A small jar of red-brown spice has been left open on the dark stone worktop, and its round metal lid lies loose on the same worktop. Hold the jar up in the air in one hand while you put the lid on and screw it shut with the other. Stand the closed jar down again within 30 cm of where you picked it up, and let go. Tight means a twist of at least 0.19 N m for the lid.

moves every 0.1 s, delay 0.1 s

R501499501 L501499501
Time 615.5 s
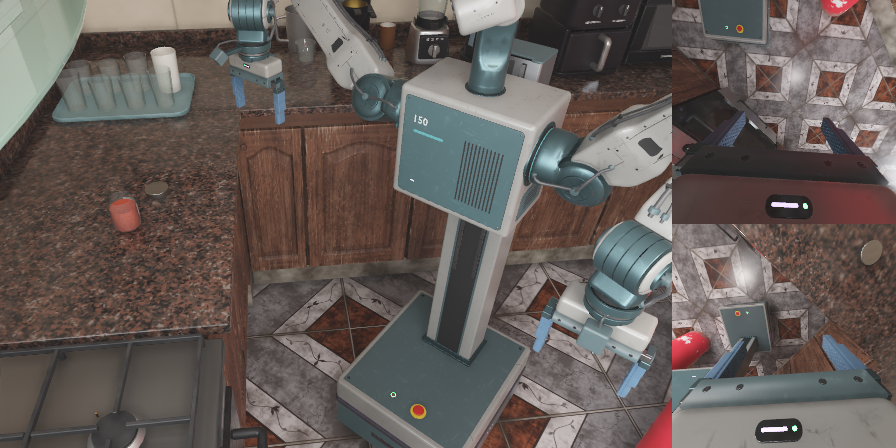C540 R459640513500600500422500562110e472587603 L588661364500600500578500438110e651558407

R501497501 L501498501
R501494501e500494499 L501494501e499495500
R501488501e500488499 L501488501e499489500
R501481500e499482500 L501481500e499482499
R501475501e500475499 L501475500e499476500
R501469501e503469499 L501469500e500472501
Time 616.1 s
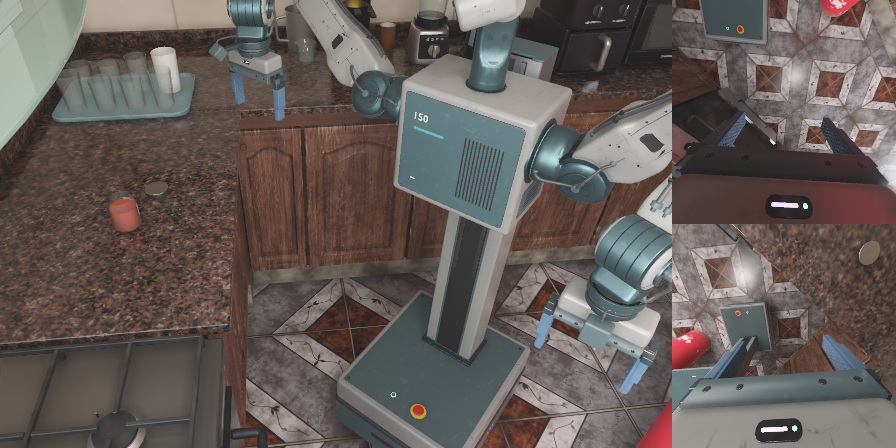C540 R459638513500600500422500562110e472584603 L588659364500600500578500438110e651555408

R501466501e506464498 L501466501e500470503
R501467500e505466499 L501467501e500471502
R501469500e503468499 L501469501e500472501
R501470501e501470499 L501471500e499472500
R501472501e499472500 L501472500e499472499
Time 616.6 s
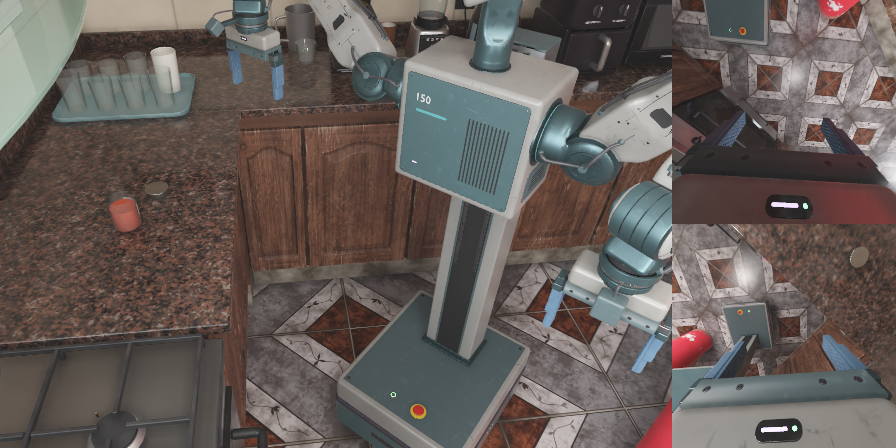C540 R459625513500600500422500562110e474571602 L588646364500600500578500438110e651544409

R501472501e499472500 L501472500e499472499
R501471501e500471500 L501471501e500472500
R501471501e500472500 L501471501e499472500
R501470501e501471499 L501470501e499472500
R502472501e499472499 L501472501e499472499
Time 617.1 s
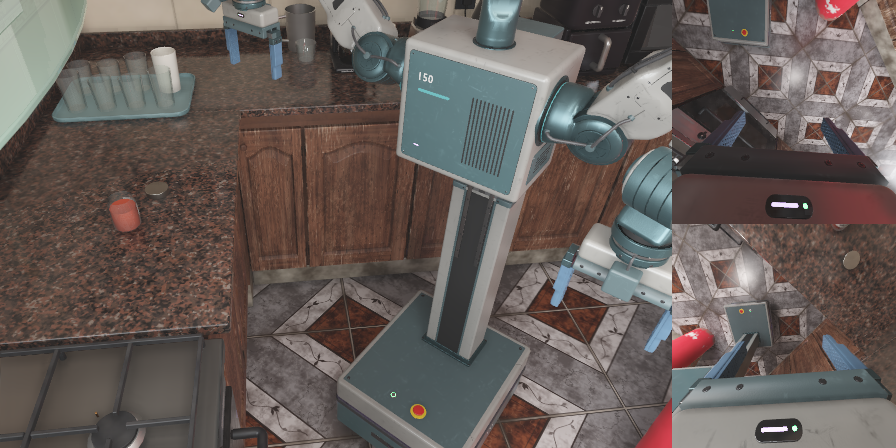C540 R459614513500600500422500562110e474560602 L588635364500600500578500438110e651533409

R501472501e500471499 L501471501e499472499
R501472500e500471499 L501472501e499472499
R501471500e500471499 L501471500e500472500
R501471501e500472500 L501472500e499472499
R501472501e499473500 L501472501e499473499
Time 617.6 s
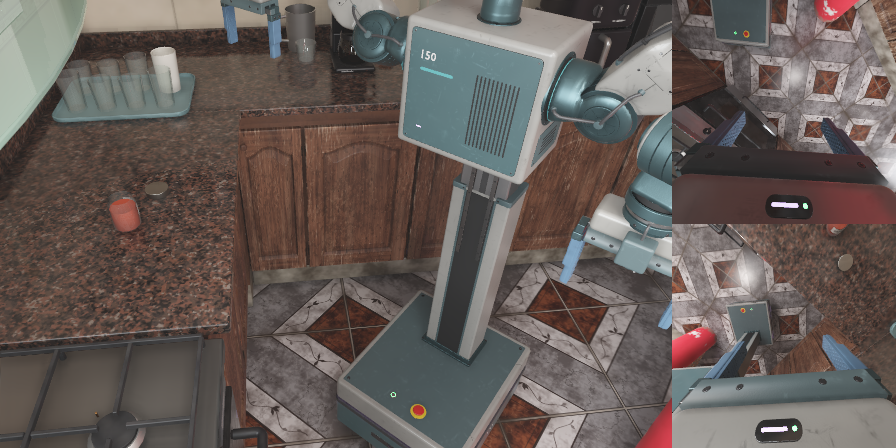C540 R459603513500600500422500562110e474549602 L588624364500600500578500438110e651521409

R501472501e499473500 L501473501e499473499
R501472501e500472499 L501472501e500473499
R501472501e500472499 L501472501e500473500
R501472501e500473500 L501472501e500473499
R502475501e496476500 L501475501e499474498
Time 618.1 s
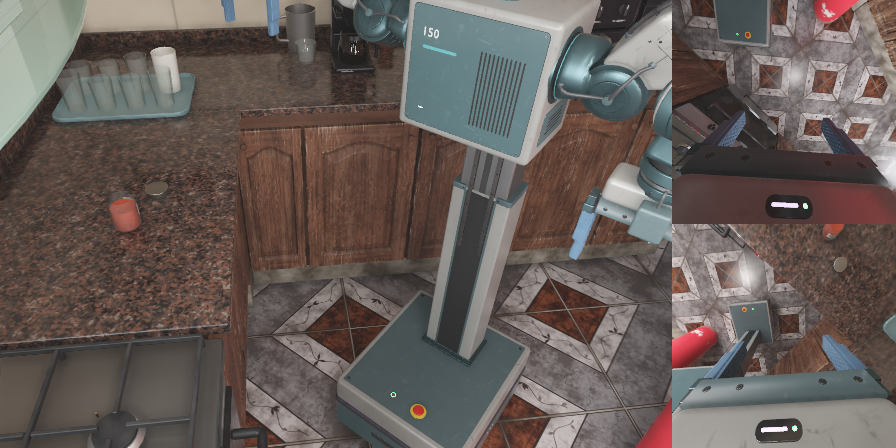C540 R459592513500600500422500562110e474538602 L588613364500600500578500438110e651511408

R502480501e493482501 L501480501e499477495
R501487501e494489500 L501487501e499484496
hold
L501497500
hold
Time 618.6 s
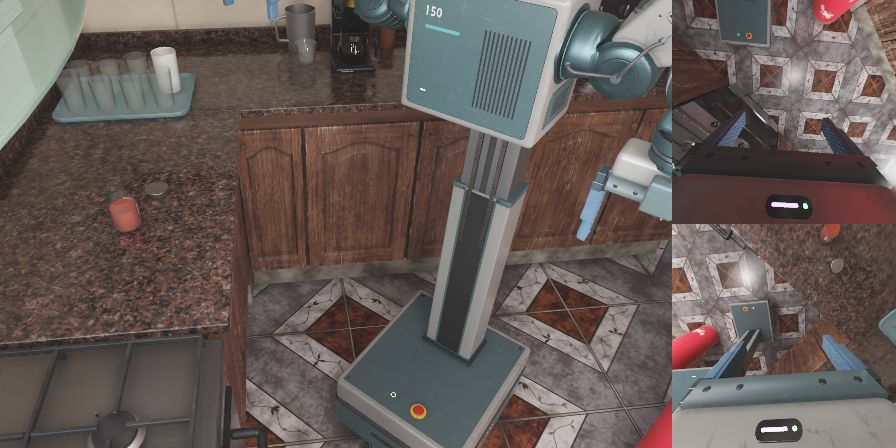C540 R459585513500600500422500562110e472532603 L588606364500600500578500438110e651502407

R502498501
hold
hold
R496506486496508494500 L501502501501498506500
R490514470492517487500 L499506502503496513500
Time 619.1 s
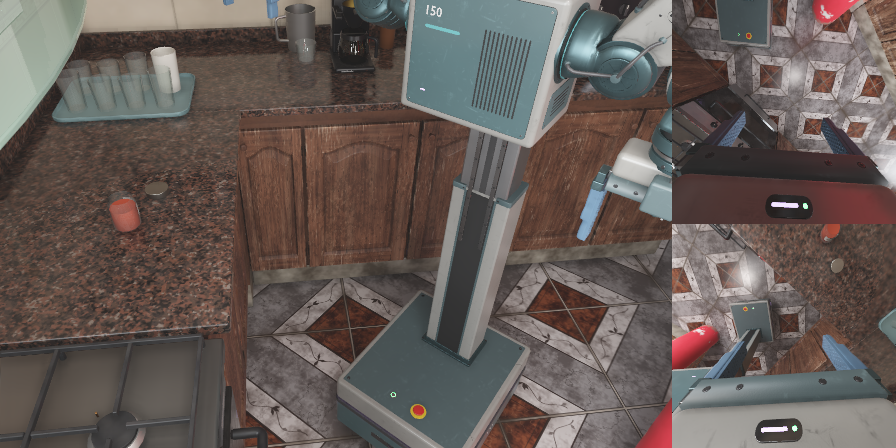C540 R459585513500600500422500562110e472532603 L588606364500600500578500438110e651502407

R481526448488530477500 L496511502506493522500
R474535433486541470500 L492515502508491529500
R470541426486550465500 L487517504510490533500
R468543427487554462500 L483517506512491534500
R469541433487556460500 L478515509513492533500
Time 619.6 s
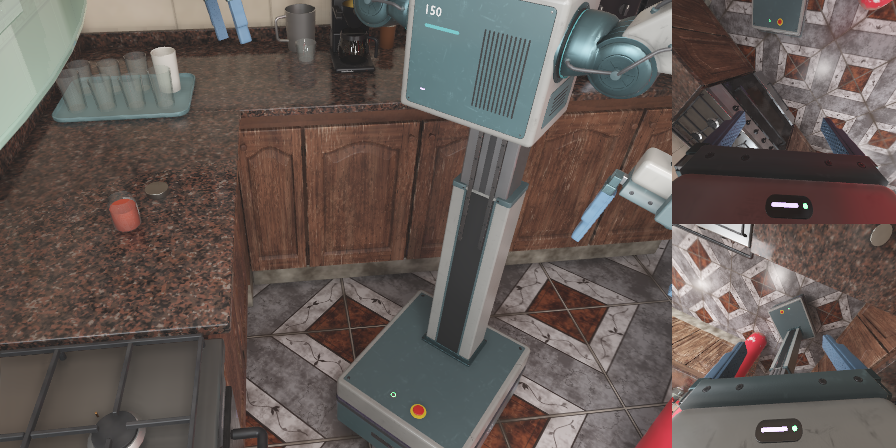C540 R450597490530593477465533588110e456535589 L585611365467594507579532448110e682531398

R469536441487555459500 L476512510514493532500
R468530448487555458500 L473511511514494531500
R467524453486553456500 L471511509515494530500
R466518460485550458500 L472511508515495527500
R466514467485545461500 L472511507515496524500
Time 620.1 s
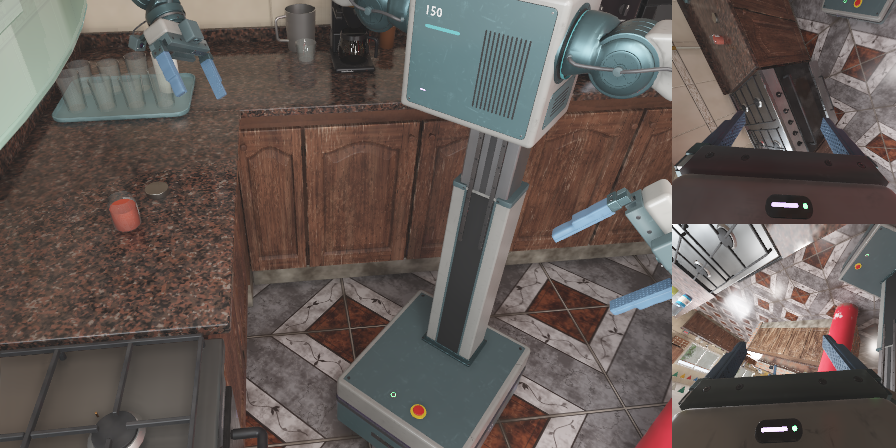C540 R440610469543566438546543577110e445550586 L576616367432571518562569463110e697571392

R464513475484543464500 L472511507515497522500
R459515482483542466500 L470511506515498521500
R455518487482543467500 L469512505516498519500
R457519494483539472500e504563513 L470511504514498516500
R463520499487533478500e506544510 L474510502512499512500
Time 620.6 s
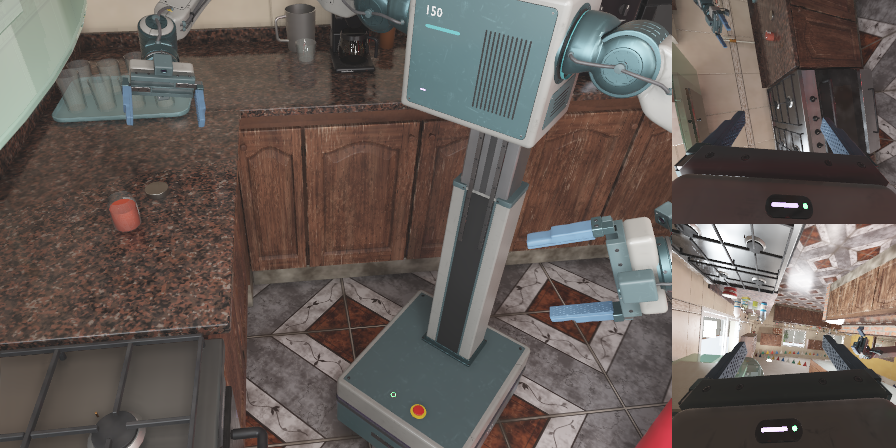C540 R424617458519531407595517525110e442578593 L564621369413542526538591482110e691618393

R469520504491528483500e506538507 L479508501510499509500
R473520506493525486500e509548507 L482508500509500508500
R475519506493523487500 L483507500508500507500
R474520508493524487500 L481508500509500507500
R470522511492528484500e518563503 L475509499510500506500
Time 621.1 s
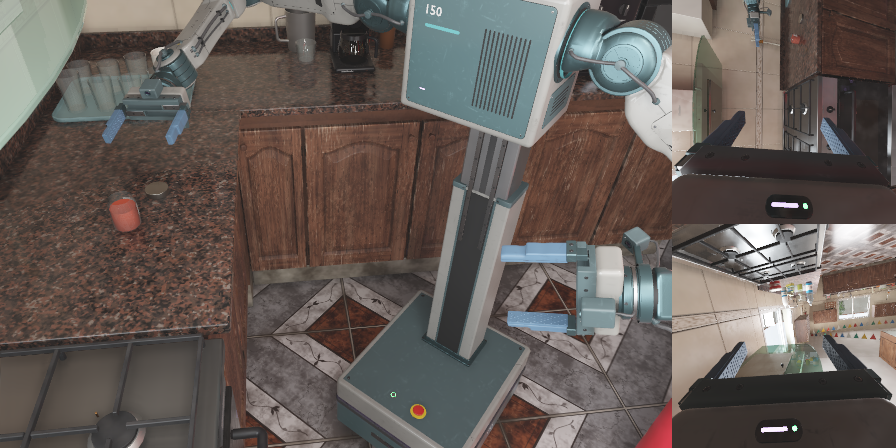C540 R411625458486516402598492484110e446597596 L555625369408525531525597497110e677643397

R466525515492531481500 L469511498512500506500
R463527519490534478500 L465514497514500506500
R459531525489540471500 L456516496517501505500
R456537532487546462500 L446519496520501504500
R459541536486548454500 L437520496522502502500
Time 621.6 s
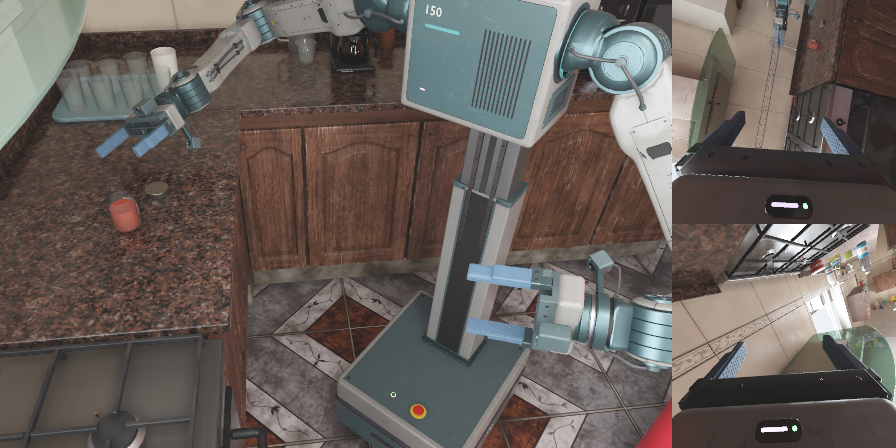C540 R396636464450514415577463448110e453621596 L542631368407511534517598514110e656663402

R465543537485548450500 L432521497524503500500
R473543535485545449500 L430521499524503498500
R480541533485543450500 L430521501524503496500
R486537530486541452500 L431522504524503495500
R490534527487539454500 L432523506524502495500
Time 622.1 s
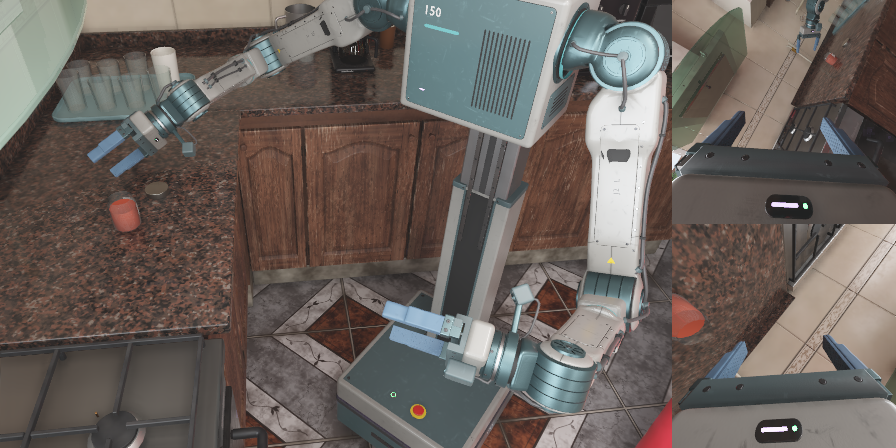C540 R381654479425549456487424437110e456640585 L512640366408498539518587546110e613675411

R493531525489537456500 L433525508523501495500
R494528524491536459500 L434527510523500495500
R496525522493533462500 L435528511523499495500
R497522520494531466500 L435530513524499494500
R499519518496528470500 L436530513524498494500
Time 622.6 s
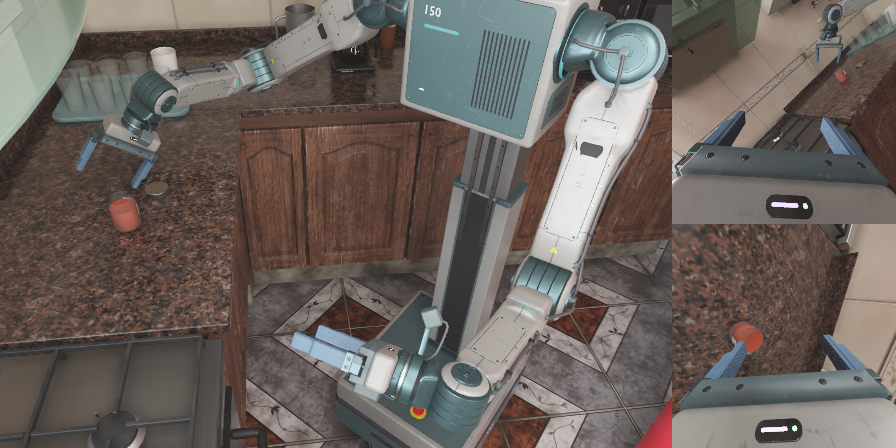C540 R377666488446581478426441467110e452643575 L488650369409492540524568569110e593675417

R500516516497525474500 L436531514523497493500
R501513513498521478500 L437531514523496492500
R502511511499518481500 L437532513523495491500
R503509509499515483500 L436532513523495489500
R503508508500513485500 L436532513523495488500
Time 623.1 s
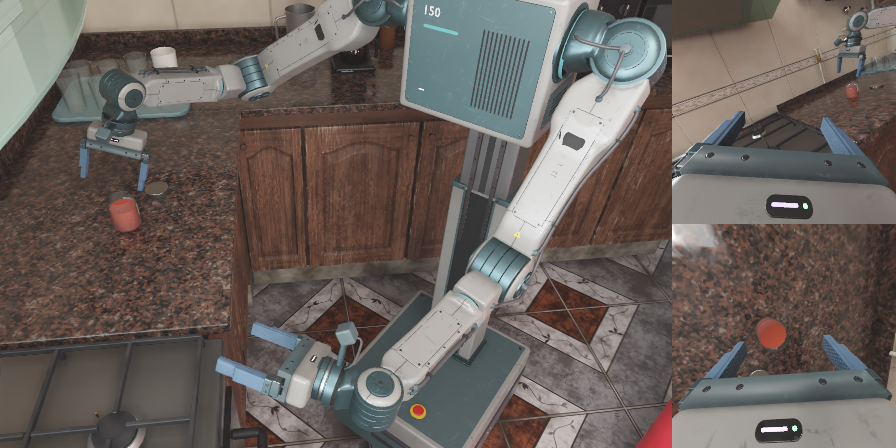C540 R376673494472595488404472499110e449644567 L461663375406488533526539588110e574669423

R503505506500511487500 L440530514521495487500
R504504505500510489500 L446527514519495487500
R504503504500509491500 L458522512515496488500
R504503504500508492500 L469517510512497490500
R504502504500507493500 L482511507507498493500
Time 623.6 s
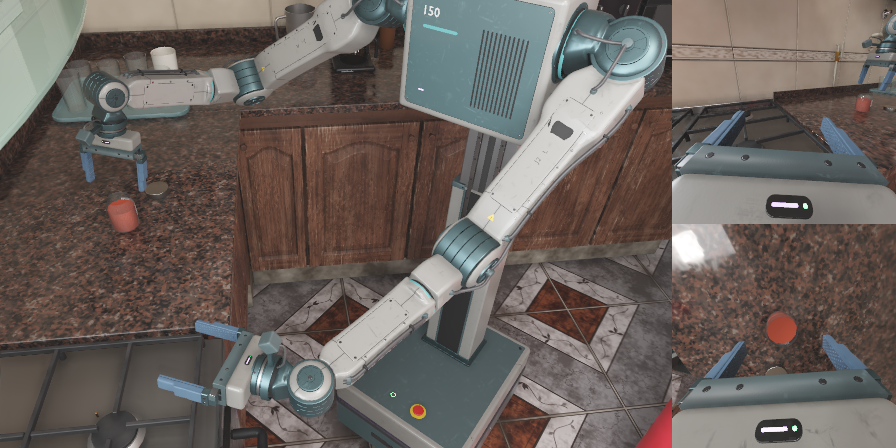C540 R377677496490599491402491516110e447644562 L435675381403496525525506597110e557657423

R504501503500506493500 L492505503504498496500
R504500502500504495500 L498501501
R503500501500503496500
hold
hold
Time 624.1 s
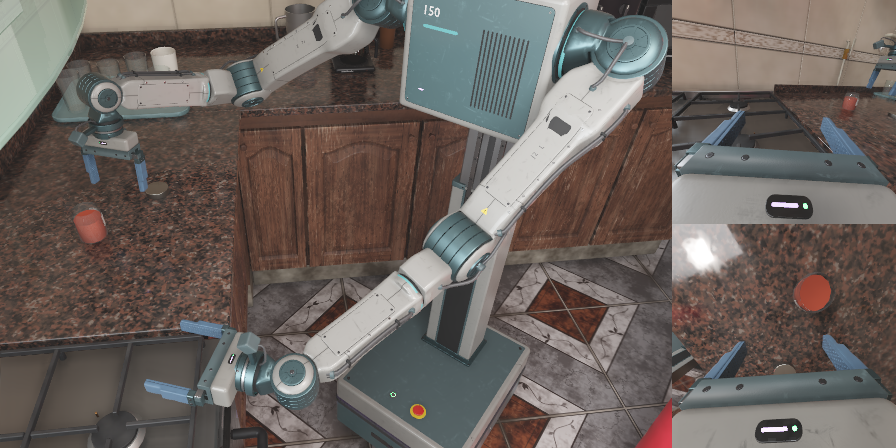C540 R378678497497600491403499522110e446644560 L431678382403500523523500597110e555656423

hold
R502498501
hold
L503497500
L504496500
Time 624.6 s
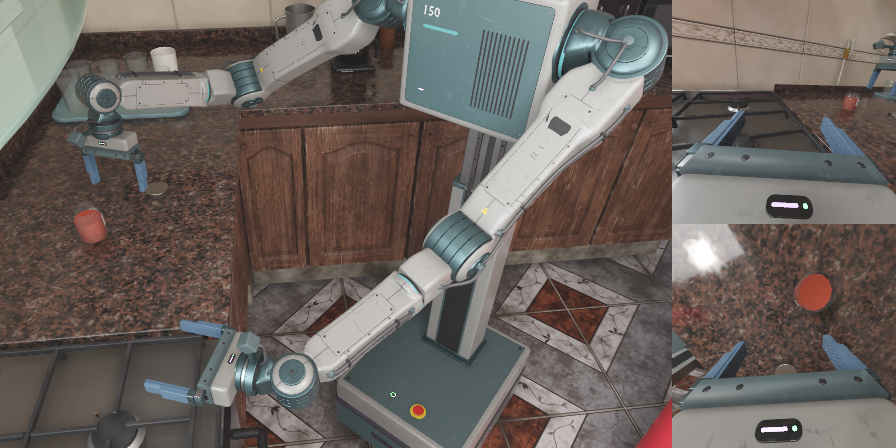C540 R378678497498600491403500523110e446644560 L431678382403500523523500597110e555656423

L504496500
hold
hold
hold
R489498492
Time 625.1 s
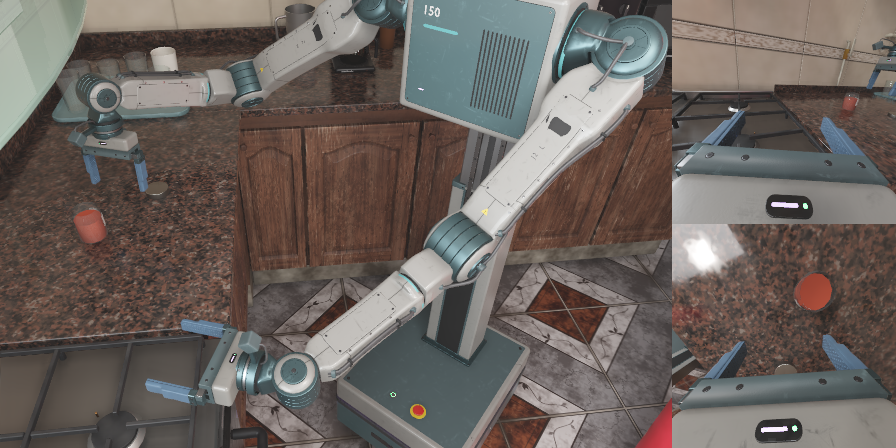C540 R378678497498600491403500523110e446644560 L432677382403500523523500597110e556656424

R476498483
R463499474
R459502470501501500500
R464515472
R473528478501500500500
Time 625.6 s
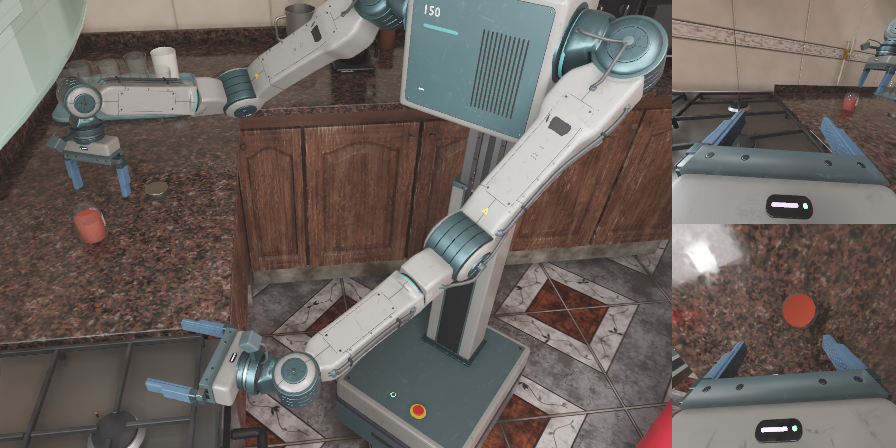C540 R368678491498600491403500524110e443644545 L432677382403500523523500597110e556656424

R485537486
R493537493
R499530497
R501522498
R501512499
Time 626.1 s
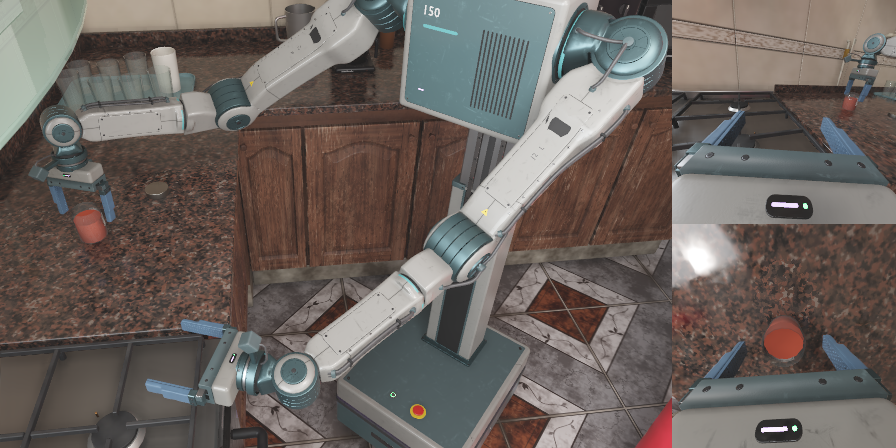C540 R361691485499600492403501523110e442643531 L432677382403500523523500597110e556657424

hold
R502501500
hold
hold
hold
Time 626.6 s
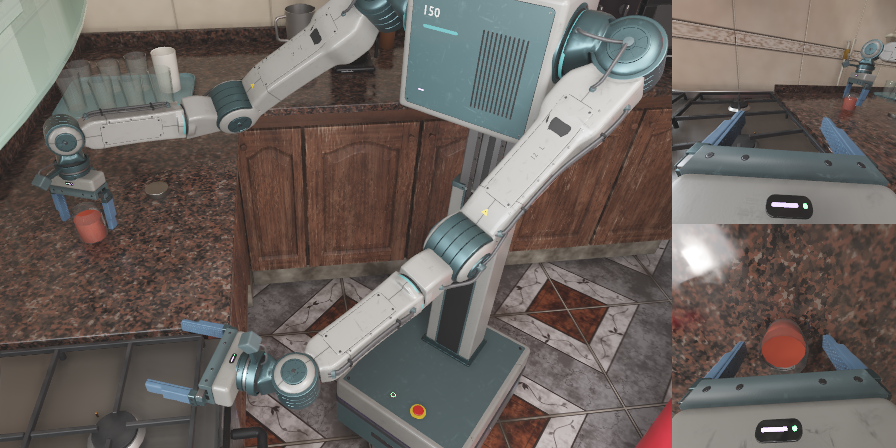C540 R360695484498600492403500524110e443644530 L432677382403500523523500597110e556656424

hold
hold
R503496500
hold
hold
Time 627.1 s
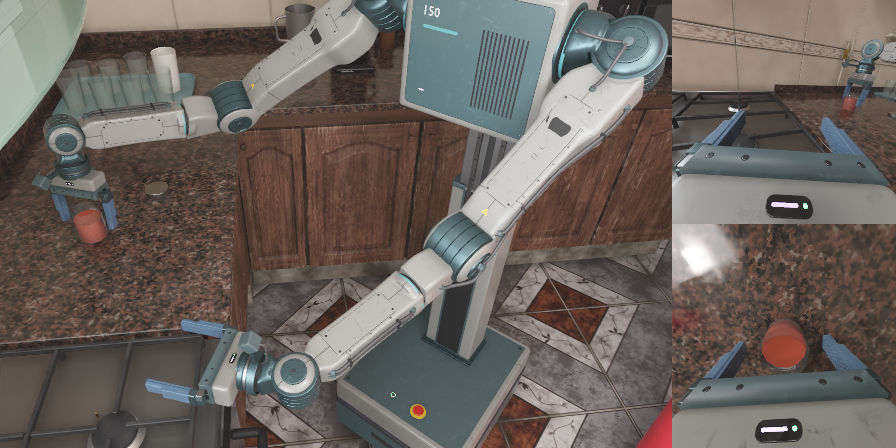C540 R361695484498600492403500524110e443644530 L432677382403500523523500597110e556656424

R502497501
hold
hold
R502498500500500500460
R502498500500500500460
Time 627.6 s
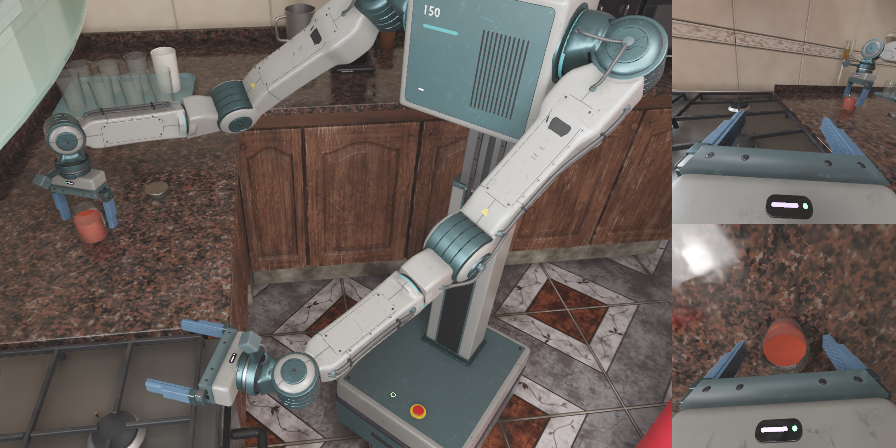C540 R361694484498600492403500524110e443644530 L432677382403500523523500597110e556656424

R502498500500500500460
hold
hold
R502498501500500500460
R502498501500500500460
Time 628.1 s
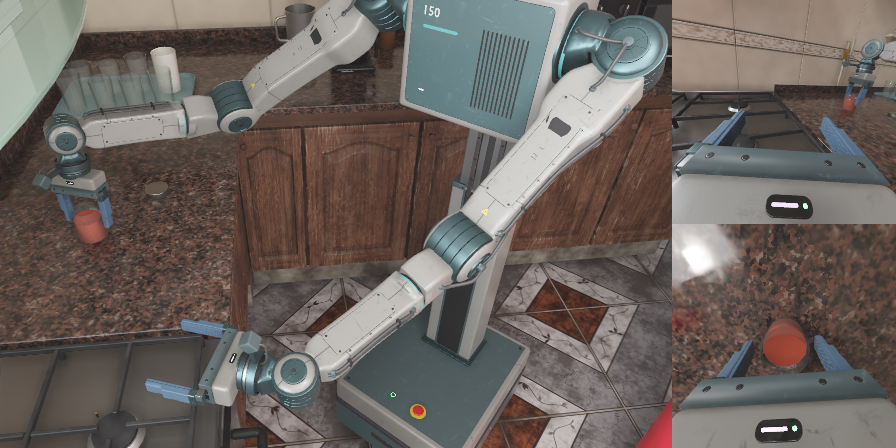C540 R361694484498600492403500524065e443644530 L432677382403500523523500597110e556656424

R502498501500500500490
R502498500500500500490
R502490499500500500490
R504479497
R510467486
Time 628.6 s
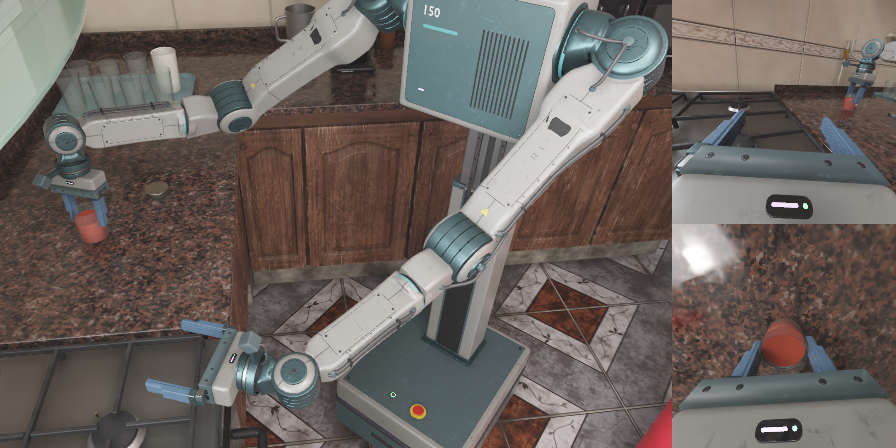C540 R361694484499600492403501524061e443644530 L432677382403500523523500597110e556656424

R519459472
R528463457
R535472446
R538482440
R539489438
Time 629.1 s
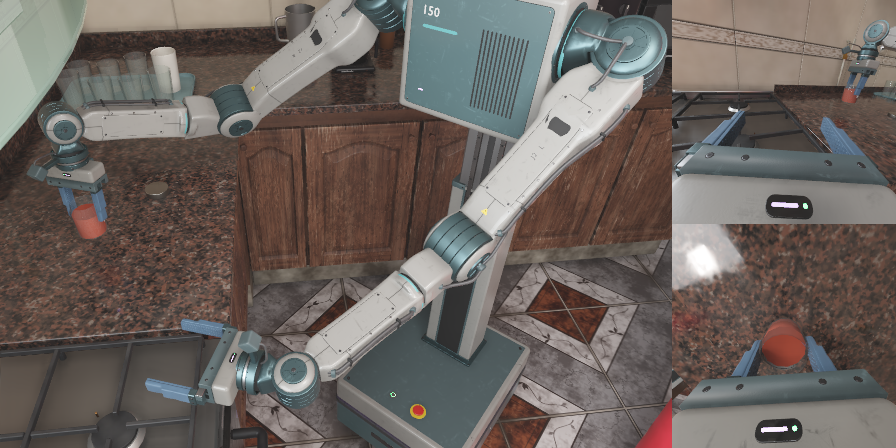C540 R369681470498600492403500524061e445646522 L432677382403500523523500597110e556656424

R539492437
R540493438
R540492438
R541491438
R541492437
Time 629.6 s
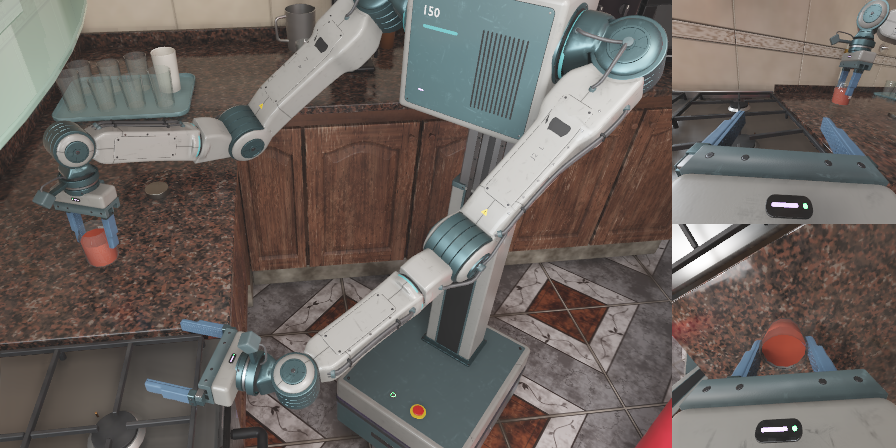C540 R385679445499600492403501524061e453650504 L432677382403500523523500597110e556656424

R540492437
R540492437
R540493437
R540492437
R541492438
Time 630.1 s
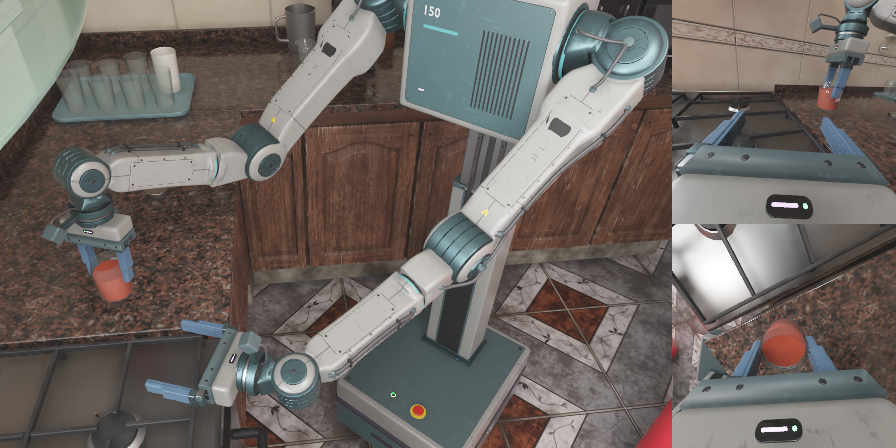C540 R398677422499600492403501524061e461649488 L432677382403500523523500597110e556656424

R541492438
R541492438
R544493441
R548493444
R551494452
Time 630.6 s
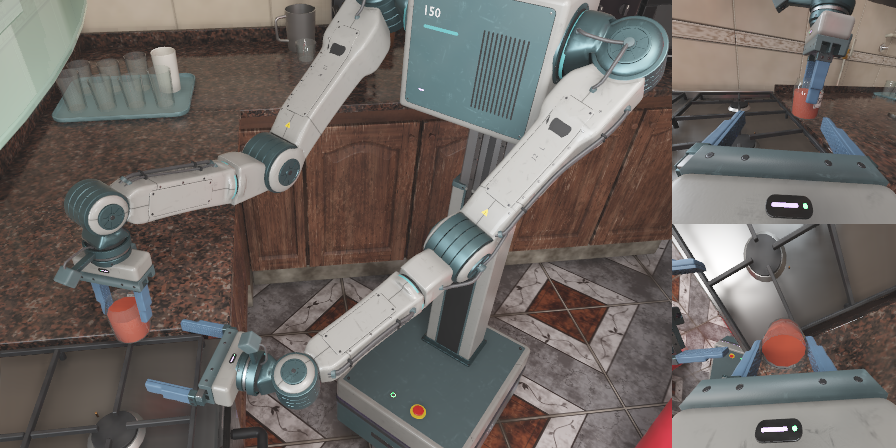C540 R414675397499600492403501524061e471642470 L432677382403500523523500597110e556656424

R551494461
R546496473
R540496482 L502498502500500500486
R530498490
R520498495
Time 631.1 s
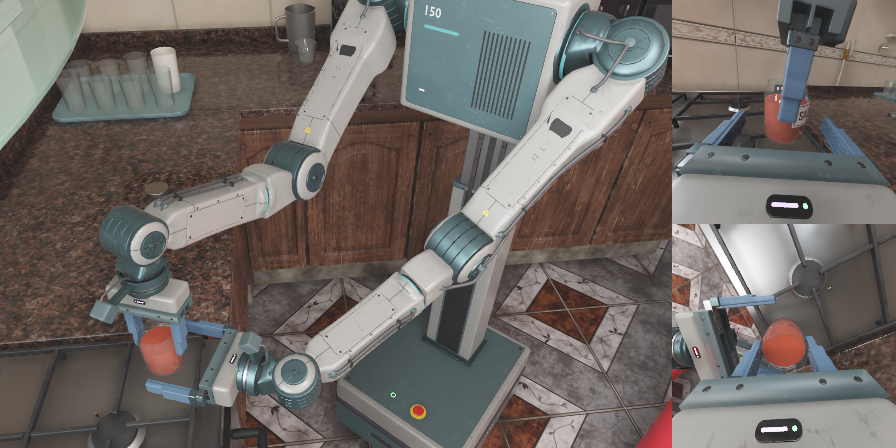C540 R433674382498600492403500523061e483641460 L432677382403500523523500597110e556657424

R512498498 L501498501
hold
R503498500
hold
L502497501500500500460
